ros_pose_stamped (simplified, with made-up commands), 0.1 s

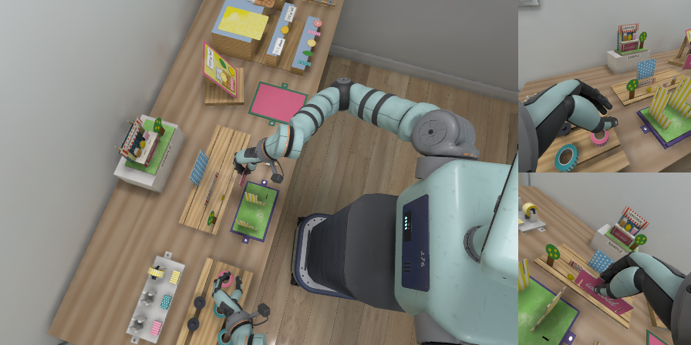R 491 -149 994, 3 24 -97, 99 -13 0, 0, tips 13 35 105, 18 47 105, 4 46 105. L 477 144 965, -9 -64 -77, -99 15 0, 15, tips 12 -26 105, 18 -53 105, 4 -53 105. Base. Camera 415 85 1809, 4 -28 -96, -99 -15 0
right_pose: {position: {x: 0.4913, y: -0.1493, z: 0.9936}, orientation: {x: -0.747, y: -0.654, z: -0.092, w: 0.079}}
right_gripper: {position: 0.0000}
right_thumb: {thumb_x: 0.0127, thumb_y: 0.0348, thumb_z: 0.1048}
right_index: {index_x: 0.0175, index_y: 0.0466, index_z: 0.1051}
right_middle: {middle_x: 0.0036, middle_y: 0.0459, middle_z: 0.1052}
left_pose: {position: {x: 0.4769, y: 0.1439, z: 0.9654}, orientation: {x: 0.614, y: -0.711, z: 0.223, w: 0.259}}
left_gripper: {position: 0.0151}
left_thumb: {thumb_x: 0.0123, thumb_y: -0.0255, thumb_z: 0.1048}
left_index: {index_x: 0.0178, index_y: -0.0529, index_z: 0.1051}
left_middle: {middle_x: 0.0035, middle_y: -0.0535, middle_z: 0.1052}
base: {forward: 0.0000, left: 0.0000, turn_left: 0.000}

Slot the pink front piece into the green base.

right_pose: {position: {x: 0.4590, y: -0.1116, z: 1.0018}, orientation: {x: -0.741, y: -0.660, z: -0.102, w: 0.068}}
right_thumb: {thumb_x: 0.0127, thumb_y: 0.0393, thumb_z: 0.1035}
right_index: {index_x: 0.0175, index_y: 0.0442, index_z: 0.1048}
right_middle: {middle_x: 0.0037, middle_y: 0.0446, middle_z: 0.1047}
left_pose: {position: {x: 0.4769, y: 0.1438, z: 0.9654}, orientation: {x: 0.614, y: -0.711, z: 0.223, w: 0.259}}
left_gripper: {position: 0.0152}
left_thumb: {thumb_x: 0.0123, thumb_y: -0.0252, thumb_z: 0.1049}
left_index: {index_x: 0.0177, index_y: -0.0530, index_z: 0.1051}
left_middle: {middle_x: 0.0036, middle_y: -0.0536, middle_z: 0.1052}
base: {forward: -0.0001, left: -0.0001, turn_left: 0.000}
